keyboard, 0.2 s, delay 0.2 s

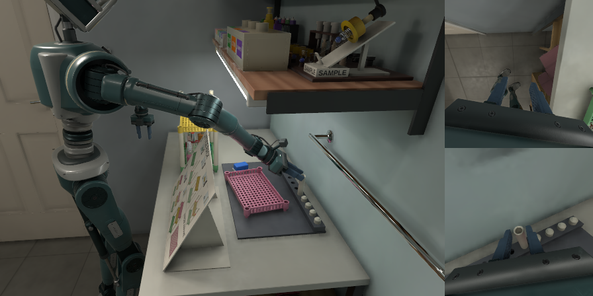R 295 555 912, 86 50 -14, -16 0 -99, 30. L -413 608 1387, 0 100 0, 99 0 -16, 46. Base. Camera 670, 0 44 90, 100 0 0

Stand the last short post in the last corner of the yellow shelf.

R> d4 f6 s1
